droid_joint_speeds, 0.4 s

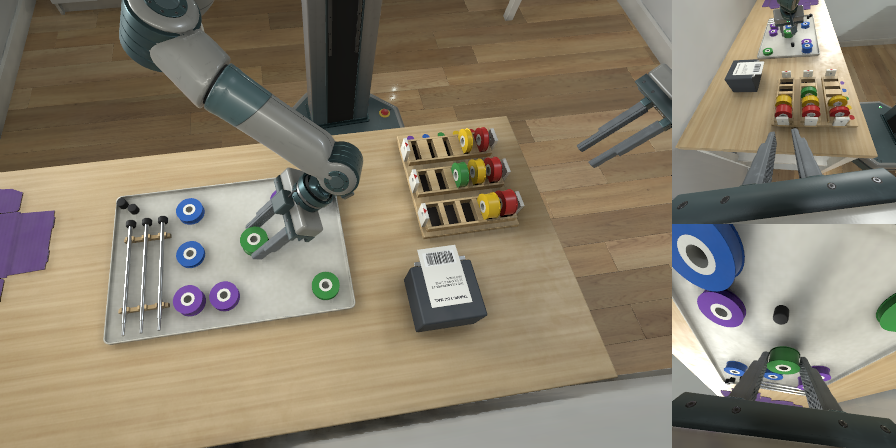R joints 97 27 -121 87 -106 97 -34, 678 -347 39, 5 -66 -75, 100 8 0, 54. L joints 93 57 -92 79 -51 71 -68, 682 314 166, 8 -66 -74, -99 -12 0, 28. Torso joints 653. Base. Camera 1021 -266 786, -42 10 -90, 20 98 2

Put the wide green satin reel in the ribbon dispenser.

[0.14, 0.03, 0.39, 0.01, 0.40, -0.06, -0.05, 0.65, 0.00, 0.00, 0.00, 0.00, 0.00, 0.00, 0.00, 0.78, 0.000, 0.000, 0.000, 0.000]
